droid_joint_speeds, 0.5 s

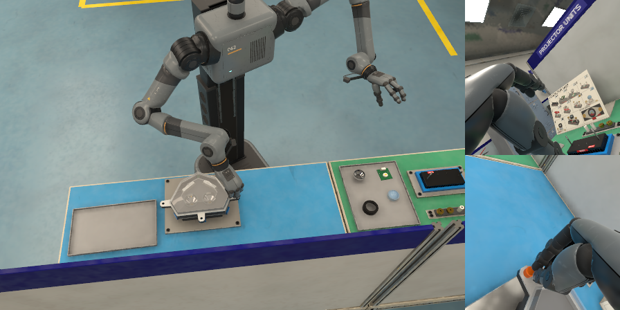R joints -7 46 -16 128 24 -68 30, 486 -267 981, -1 1 -100, 99 12 -1, 0, tips 16 41 123, 24 53 125, 6 50 124, -13 41 61. L joints 11 113 -64 113 -69 -55 172, 507 449 1107, 78 7 -62, -62 -6 -78, 96, tips 17 11 123, 29 -103 125, 6 -105 125, -13 -40 66. Torso joints 784. Base. Camera 1148 -624 2322, -50 27 -82, 50 87 -2

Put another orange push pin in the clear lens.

[0.02, 0.02, 0.03, 0.03, 0.04, -0.04, 0.00, 1.00, 0.000, -0.011, 0.001, 0.001, 0.008, 0.001, 0.000, 0.010, 0.001, 0.000, -0.001, 0.004, 0.00, 0.00, 0.00, 0.00, 0.00, 0.00, 0.00, 0.00, 0.000, 0.000, 0.000, 0.000, 0.000, 0.000, 0.000, 0.000, 0.000, 0.000, 0.000, 0.000, 0.000, 0.000, 0.000, 0.000]
